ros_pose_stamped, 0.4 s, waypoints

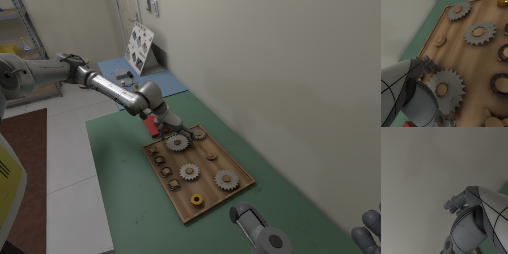R 536 -233 507, 14 99 -3, 94 -14 -31, 104, tips 9 -10 133, 25 112 135, 7 113 135, -11 113 131. L 486 382 34, -20 8 -98, -91 36 21, 104, tips 14 -20 134, 25 -142 111, 7 -143 112, -11 -33 84. Base. Camera 428 -276 654, 17 75 -64, 97 -25 -3
right_pose: {position: {x: 0.5358, y: -0.2329, z: 0.5071}, orientation: {x: -0.608, y: -0.380, z: -0.448, w: 0.534}}
right_gripper: {position: 0.1037}
right_thumb: {thumb_x: 0.0088, thumb_y: -0.0100, thumb_z: 0.1331}
right_index: {index_x: 0.0249, index_y: 0.1122, index_z: 0.1349}
right_middle: {middle_x: 0.0065, middle_y: 0.1127, middle_z: 0.1353}
right_ring: {ring_x: -0.0114, ring_y: 0.1131, ring_z: 0.1313}
left_pose: {position: {x: 0.4864, y: 0.3822, z: 0.0345}, orientation: {x: 0.559, y: -0.823, z: -0.088, w: 0.060}}
left_gripper: {position: 0.1037}
left_thumb: {thumb_x: 0.0136, thumb_y: -0.0201, thumb_z: 0.1337}
left_index: {index_x: 0.0251, index_y: -0.1425, index_z: 0.1112}
left_middle: {middle_x: 0.0066, middle_y: -0.1428, middle_z: 0.1120}
left_ring: {ring_x: -0.0109, ring_y: -0.0325, ring_z: 0.0842}
base: {forward: 0.0000, left: 0.0000, turn_left: 0.000}

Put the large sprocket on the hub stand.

right_pose: {position: {x: 0.5353, y: -0.2326, z: 0.5073}, orientation: {x: -0.608, y: -0.380, z: -0.449, w: 0.534}}
left_pose: {position: {x: 0.4803, y: 0.3842, z: 0.0241}, orientation: {x: 0.559, y: -0.823, z: -0.088, w: 0.058}}
left_thumb: {thumb_x: 0.0133, thumb_y: -0.0192, thumb_z: 0.1336}
left_index: {index_x: 0.0251, index_y: -0.1426, index_z: 0.1112}
left_middle: {middle_x: 0.0066, middle_y: -0.1427, middle_z: 0.1123}
left_ring: {ring_x: -0.0110, ring_y: -0.0332, ring_z: 0.0849}
base: {forward: -0.0001, left: 0.0000, turn_left: 0.000}
